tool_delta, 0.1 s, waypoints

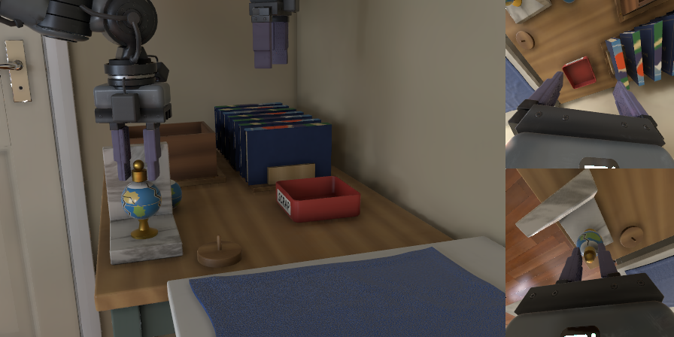R -168 192 702, -1 100 0, 100 1 -6, 31. L 32 53 907, 0 100 0, 31 0 95, 94. Base. Camera 312, -1 27 96, 100 2 0

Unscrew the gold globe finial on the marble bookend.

R501501500499500577500 L500500500 B500500500
